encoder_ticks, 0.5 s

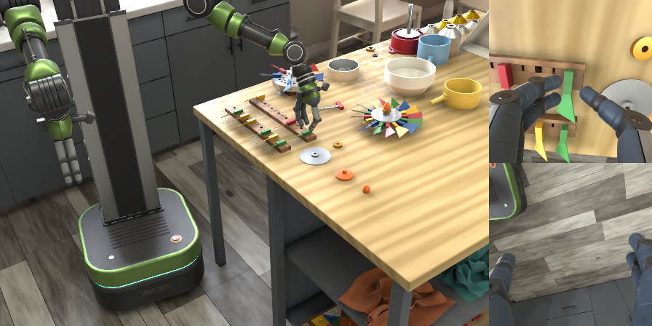R joints -4 55 21 3 -115 5, 660 -171 1046, 0 0 -100, 100 0 0, 126, tips 0 -75 146, 12 74 147, -12 74 147. L joints 47 20 50 32 -42 126, 468 576 859, -4 -1 -100, 98 19 -4, 20, tips 0 19 146, 12 -18 147, -12 -18 146. Torso joints 837. Base. Camera 1911 -129 1810, -78 26 -56, 35 93 -6
1999,2671,2283,2083,737,2100,126,0,-75,146,12,74,147,-12,74,147,2578,2271,2621,2414,1570,3478,20,0,19,146,12,-18,147,-12,-18,146,837,0,0,2048

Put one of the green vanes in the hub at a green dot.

1999,2671,2282,2083,737,2100,126,0,-75,146,12,74,147,-12,74,147,2580,2279,2587,2426,1592,3464,20,0,19,145,12,-18,147,-12,-17,146,837,0,0,2048
